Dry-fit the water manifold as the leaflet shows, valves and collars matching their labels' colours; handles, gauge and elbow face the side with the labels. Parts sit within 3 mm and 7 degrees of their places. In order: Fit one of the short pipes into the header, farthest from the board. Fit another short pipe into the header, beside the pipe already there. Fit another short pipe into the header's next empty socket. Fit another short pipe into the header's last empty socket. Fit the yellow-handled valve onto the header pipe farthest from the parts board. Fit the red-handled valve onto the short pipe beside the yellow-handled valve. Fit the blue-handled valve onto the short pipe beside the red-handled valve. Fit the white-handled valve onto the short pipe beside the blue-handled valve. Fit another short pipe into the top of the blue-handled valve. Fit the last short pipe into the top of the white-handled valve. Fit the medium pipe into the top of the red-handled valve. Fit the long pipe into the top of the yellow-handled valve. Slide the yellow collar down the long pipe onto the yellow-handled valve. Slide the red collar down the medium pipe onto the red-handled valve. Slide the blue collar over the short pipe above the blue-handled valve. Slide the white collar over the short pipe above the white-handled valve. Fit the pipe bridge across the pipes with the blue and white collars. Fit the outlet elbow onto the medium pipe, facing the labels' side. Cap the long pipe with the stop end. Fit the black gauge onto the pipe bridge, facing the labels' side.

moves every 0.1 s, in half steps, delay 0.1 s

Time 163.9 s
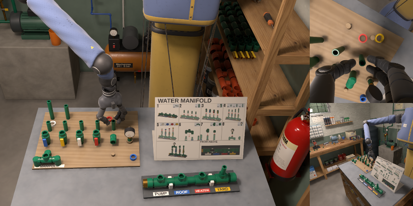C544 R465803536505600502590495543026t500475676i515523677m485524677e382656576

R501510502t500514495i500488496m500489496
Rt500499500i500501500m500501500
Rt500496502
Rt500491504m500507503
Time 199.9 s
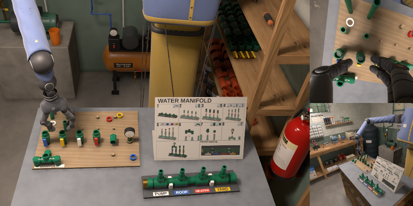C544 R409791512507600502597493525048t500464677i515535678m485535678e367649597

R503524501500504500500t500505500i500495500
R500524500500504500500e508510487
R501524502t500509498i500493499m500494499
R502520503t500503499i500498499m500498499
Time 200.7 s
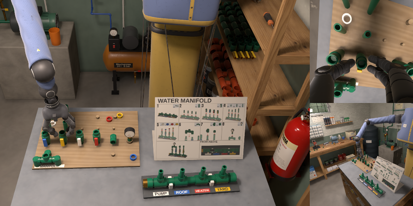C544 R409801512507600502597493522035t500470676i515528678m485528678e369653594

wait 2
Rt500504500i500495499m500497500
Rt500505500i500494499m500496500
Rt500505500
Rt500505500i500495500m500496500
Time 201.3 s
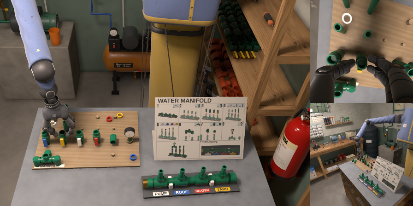C544 R409801512507600502597493522030t500473677i515525678m485526678e369653594

Rm500496500
Ri500499500m500499500
Rt500508497i500495498m500495498
Rt500513495i500491497m500491497
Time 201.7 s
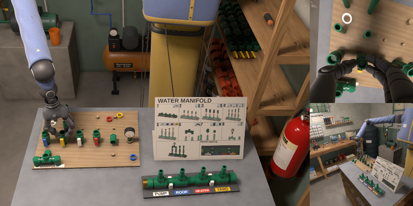C544 R409801512507600502597493522022t500477677i515521678m485523678e369653594

R504494502
R504488502
R501482502m500491498
R501472502t500510497m500492498
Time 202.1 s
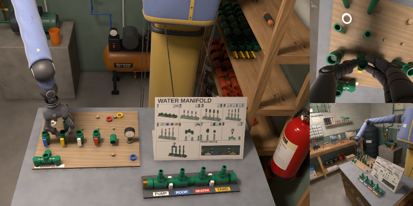C544 R409800512507600502597493522019t500480676i515520677m485522677e369653594

R504466502t500509497i500493498
R504464502
R502464503t500508497i500494498m500493498
R501468502t500507497i500495498m500494498
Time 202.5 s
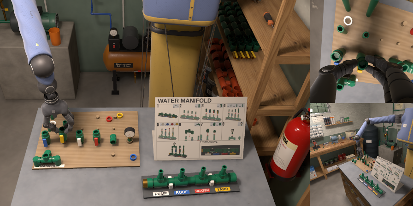C544 R409794512507600502597493522019t500479676i515520677m485522678e367650596

R501476502t500506498i500495499
hold
R504494502i500496499
hold
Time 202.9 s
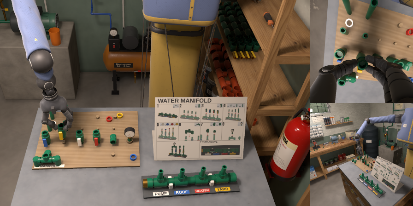C544 R409790512507600502597493522019t500479676i515520678m485522678e366648598

Rm500495499
R503494501t500506498
R506480501t500505498i500497499m500496499
R510462501
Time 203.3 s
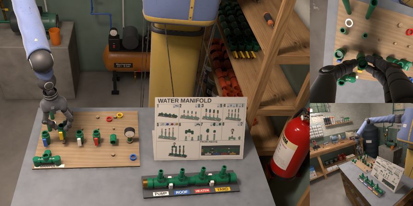C544 R409790512507600502597493522019t500479676i515520678m485522678e367648597

R522448497e502478496
R536444493e507478488
R556448487e514482474
R571456481e520488465
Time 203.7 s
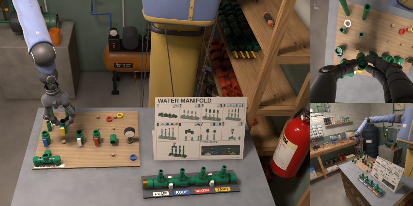C544 R413780511507600501597493522020t500479676i515520678m485522678e367644597

R585462476e530484451
R595472477
R601474471500498500500
R603486474
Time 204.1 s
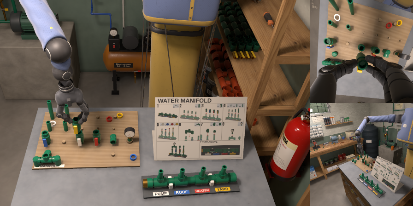C544 R431772506507600501597493522020t500479676i515520678m485522678e373640588

R603486474499498498500e546498440
R602488473
R602490473
R605492473
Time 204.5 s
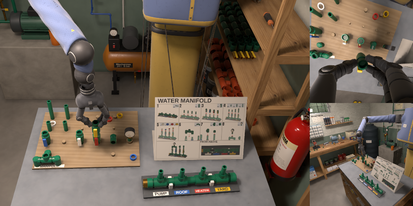C544 R453770500507600501597493524020t500479676i515520678m485522678e383640574

R605492473499498498500e564504438
R603492474e562500442
R603490474
R603492474499498498500
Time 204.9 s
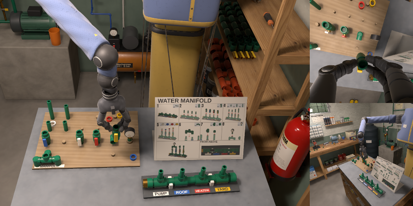C544 R476769493507600501597493524020t500479676i515520678m485522678e397640561

R603496474
R604490471e575502447
R602492473
R603490474
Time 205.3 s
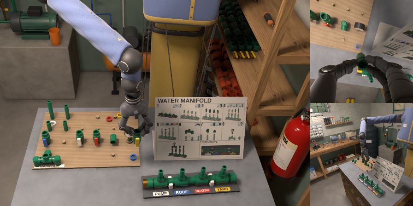C544 R499768487508600502596492525020t500479676i515520678m485522678e413641548

R603492474499498498500
R602490473e586504459
R603492474
R603490474498498501500
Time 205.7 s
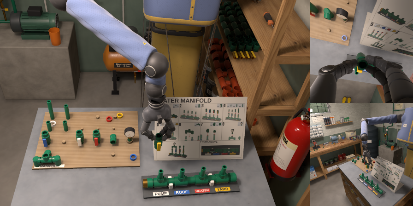C544 R521767481508600502596491526020t500479676i515520678m485522678e432642539

R605490473m500495498
R603494474
R605492473e596508471
R602492473497498499500e597504476
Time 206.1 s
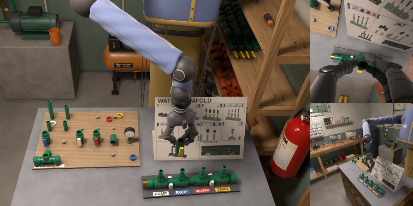C544 R544766475508600502596492527019t500479676i515520678m485522678e452644531

R600492474t500506498i500495498m500494498e600506481
R601496475t500507498e605510485
R603496474499500498500
R602498473i500496499
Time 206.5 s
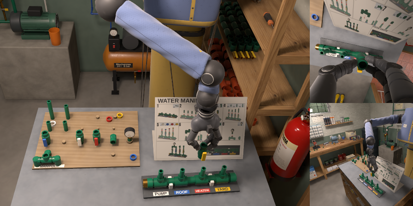C544 R566765468508600502596492528019t500479676i515519677m485522677e475644527

R594502475497498499500m500494498
R581508481
R559512487497500499500t500506498
R536512493
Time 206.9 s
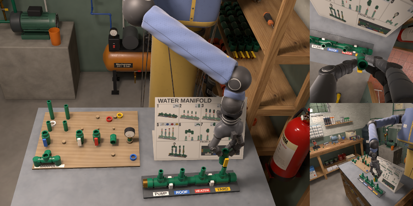C544 R587766463508600502595491529019t500479676i515520677m485522677e498648527

R515508497i500496499m500495498
R503502501
Rt500505498
hold
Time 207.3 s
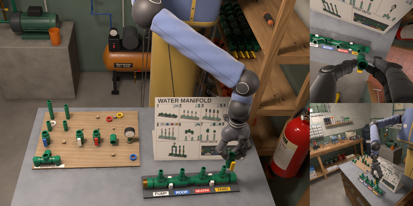C544 R592769461509600501595491529019t500479676i515520678m485522677e503650527

hold
Rt500507498m500494499
hold
Ri500495499
